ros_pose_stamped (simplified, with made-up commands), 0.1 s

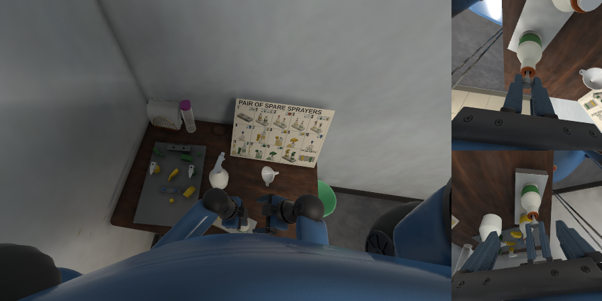R 239 -137 221, 14 44 -88, -96 27 -2, 94. L 238 -85 174, -11 -41 -91, 97 -25 0, 18. Base. Camera 94 -6 990, 47 -5 -88, -10 -100 0
right_pose: {position: {x: 0.2386, y: -0.1372, z: 0.2214}, orientation: {x: -0.589, y: 0.771, z: 0.138, w: 0.197}}
right_gripper: {position: 0.0937}
left_pose: {position: {x: 0.2385, y: -0.0852, z: 0.1743}, orientation: {x: 0.772, y: 0.597, z: -0.171, w: 0.133}}
left_gripper: {position: 0.0176}
base: {forward: 0.0000, left: 0.0000, turn_left: 0.000}

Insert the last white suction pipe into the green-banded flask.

right_pose: {position: {x: 0.2387, y: -0.1371, z: 0.2214}, orientation: {x: -0.589, y: 0.771, z: 0.138, w: 0.197}}
left_pose: {position: {x: 0.2385, y: -0.0853, z: 0.1610}, orientation: {x: 0.772, y: 0.598, z: -0.170, w: 0.133}}
left_gripper: {position: 0.0116}
base: {forward: 0.0001, left: -0.0001, turn_left: 0.000}
